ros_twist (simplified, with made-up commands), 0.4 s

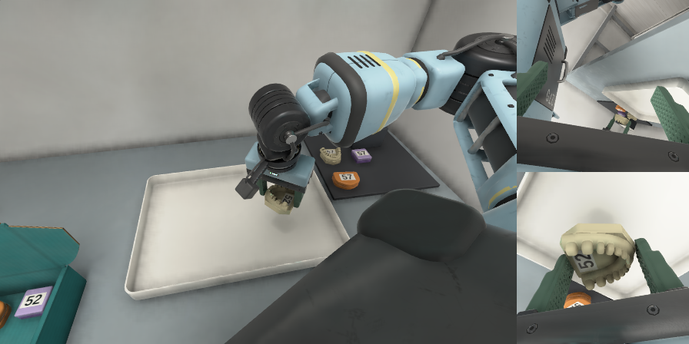R 388 -280 992, 9 -17 -98, 88 47 0, 66. L 261 299 1078, -28 -66 -70, 95 -7 -32, 110. Base. Head -37 44. Camera 155 -49 1367, 58 -43 -69, -60 -80 0

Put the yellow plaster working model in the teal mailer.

right_twist: {linear: {x: -0.005, y: 0.286, z: -0.015}, angular: {x: -0.03, y: -0.04, z: 0.64}}
right_gripper: {position: 0.062}
left_twist: {linear: {x: 0.000, y: 0.000, z: 0.000}, angular: {x: 0.00, y: 0.00, z: 0.00}}
left_gripper: {position: 0.110}
cmd_vel: {linear: {x: 0.000, y: 0.000}, angular: {z: 0.000}}
head: {pan: 0.00, tilt: 0.00}
